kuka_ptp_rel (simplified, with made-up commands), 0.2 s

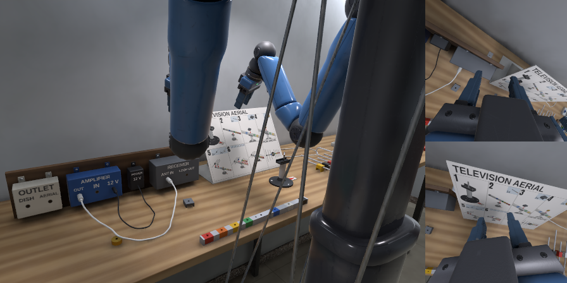R joints -2 15 128 0 -113 -25, 544 -200 1170, 50 2 -86, 40 -89 21, 43. L joints -17 20 120 0 -112 44, 554 68 1169, 46 -14 -88, 37 -87 33, 55. Torso joints 807. Base. Camera -335 422 1333, 83 -47 -30, -48 -88 4

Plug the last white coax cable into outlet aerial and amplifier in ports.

R: PTP_REL {A1 0.03, A2 -0.05, A3 0.13, A4 0.03, A5 -0.05, A6 -0.01}
L: PTP_REL {A1 -0.06, A2 -0.03, A3 0.12, A4 -0.05, A5 -0.06, A6 0.03}
SET_base({forward -8.9, left -29.1, turn_left 1.06})
